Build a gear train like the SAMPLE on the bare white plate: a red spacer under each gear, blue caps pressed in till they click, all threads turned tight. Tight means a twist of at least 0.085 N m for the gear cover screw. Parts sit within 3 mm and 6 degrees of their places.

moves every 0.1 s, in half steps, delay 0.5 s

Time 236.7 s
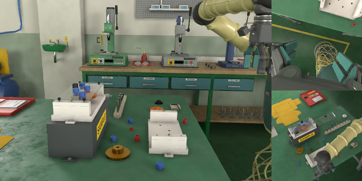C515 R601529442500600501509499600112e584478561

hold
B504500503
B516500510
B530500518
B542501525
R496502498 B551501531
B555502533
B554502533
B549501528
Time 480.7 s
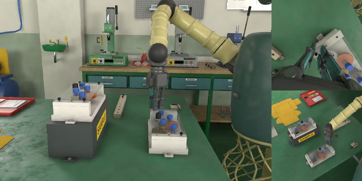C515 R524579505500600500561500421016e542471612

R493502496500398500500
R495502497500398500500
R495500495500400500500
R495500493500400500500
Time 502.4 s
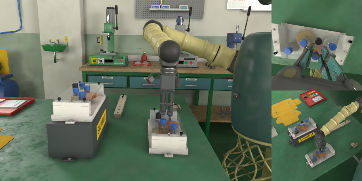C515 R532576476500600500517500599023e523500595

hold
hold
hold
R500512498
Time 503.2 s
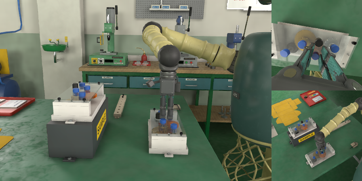C515 R532579476500600500517500599023e523501594

hold
R500506498
R500502498500500500513
R500500498
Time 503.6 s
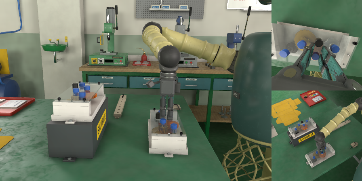C515 R533580477500600500517500599024e522502594

hold
hold
hold
hold
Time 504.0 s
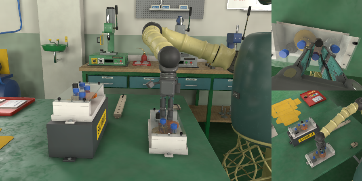C515 R533580477500600500517499599024e522502594

R500482500
R498464498
R500448490
R501444476
R501466449500494500500
R500492426500486500500
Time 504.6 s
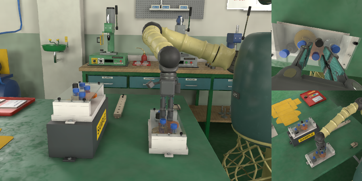C515 R533580476500600500517500599036e522502594

R502516420502484500500
R502526427500486500500
R503524443498490502500
R501518461500494502500
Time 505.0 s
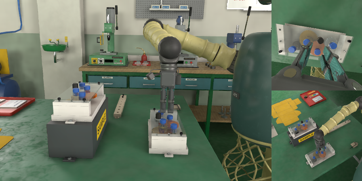C515 R533570474500600500517500599036e524497593

R500510480
hold
R500498500
hold
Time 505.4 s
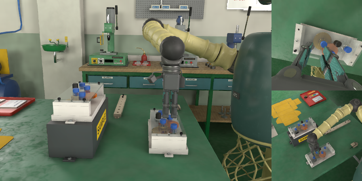C515 R533572458501600501506499600036e522498576

hold
hold
R500510500
R500522500
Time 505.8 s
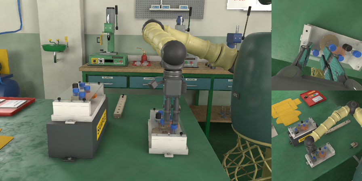C515 R533574452500600501504499600036e522500570

R502526500
R502522500
R500512500
R500504500
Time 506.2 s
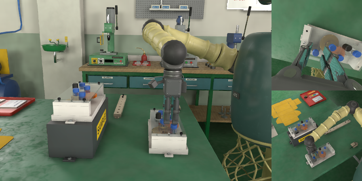C515 R533574452500600501504499600036e522499570

hold
R500500500500500500464
hold
hold
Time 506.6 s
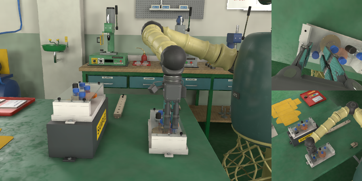C515 R533579452500600501504499600036e521502570

hold
hold
hold
R502496500
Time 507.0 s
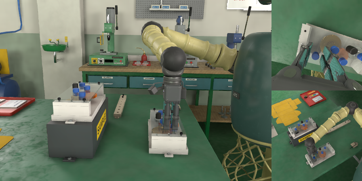C515 R533579452500600501504499600033e521502570

R500492500
R500486500
R500480500
R500470500
R502466500
R502486498
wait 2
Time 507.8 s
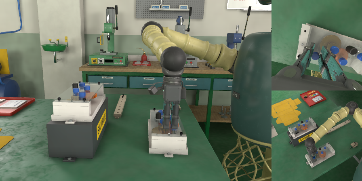C515 R533579452500600501504499600023e521502570

hold
R500506502
R500514500
R500516500
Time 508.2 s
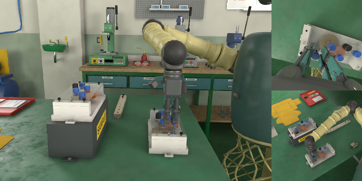C515 R533574452500600501504499600023e522499570

R500514500
R500512500e496514501
R500510500
R500508500
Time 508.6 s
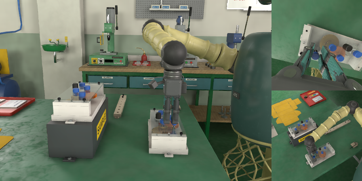C515 R533575452500600501504499600023e521500570

R502508500
hold
hold
R500512500
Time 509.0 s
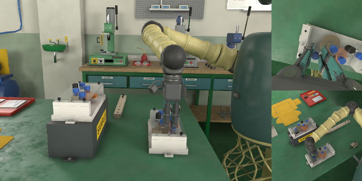C515 R533578452500600501504499600023e521502570

R500518500
R500518500
hold
hold
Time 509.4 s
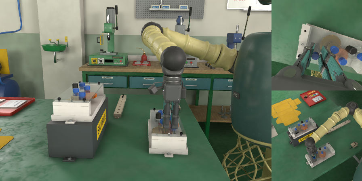C515 R533579452500600501504499600023e521503570

hold
R500508500
R500502500500498500513
R500500500
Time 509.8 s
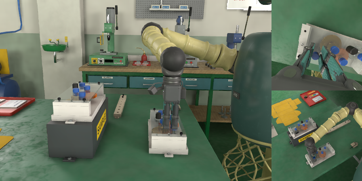C515 R533580452500600500504500600024e520503570

hold
R502498500
hold
hold
hold
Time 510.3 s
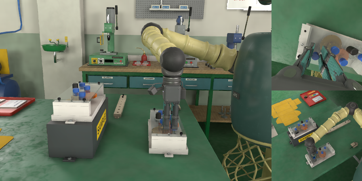C515 R533580452501600500503500600035e520504570

R499478504
R495456511500502500494
R488448536500512500500
R478456563500522500500
R470480586500528500500
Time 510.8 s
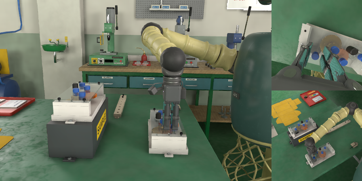C515 R533580452500600500503500600036e520503570

R466502597502530500500
R464510598502532500500
R465510599500532500500
R467512601500532500500
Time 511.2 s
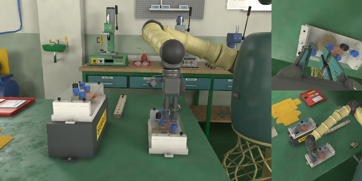C515 R532572456500600500507500600030e522499575

R465512601502532498500e522510593
R465512599502532498500e523516589
R466512597502532500500e529510589
R467512599502532500500
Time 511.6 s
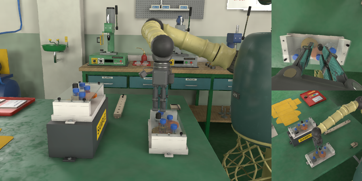C515 R524570476500600500529500596030e524497595

R465510599500530500500
R465510599500530500500
R465512599502532500500
R465512599502532500500e541518575
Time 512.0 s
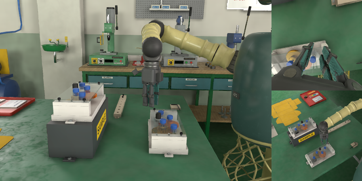C515 R515573501500600500555500584030e531500622

R465510599502532500500e541522571
R465512601502532500500
R467512599502532500500
R468510597502530500500
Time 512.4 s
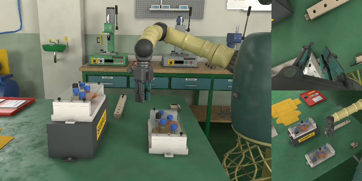C515 R508576524500600500573500568030e540502641

R465510599502530500500
R465510599502532500500
R465512599502532500500e542524549
R465512599500532500500
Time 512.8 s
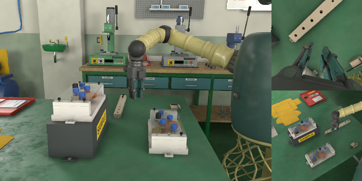C515 R501578543500600500586500551030e548506653

R468512597500532500500
R468510597502532500500
R469512591502532500500
R476516570502524500500
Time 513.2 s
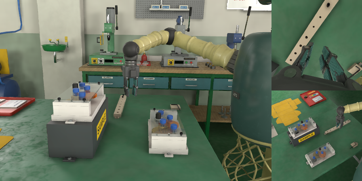C515 R492581568500600500597500526030e560511668

R483518547502512500500
R491510523502504500500
hold
hold
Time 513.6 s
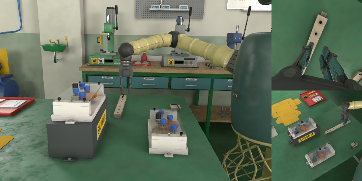C515 R485584587501600500600499504030e567514675

hold
hold
hold
hold
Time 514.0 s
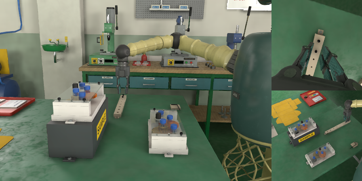C515 R481587599501600500600499492030e571516678

R501498496
hold
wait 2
R502512500500500500492
R502524500
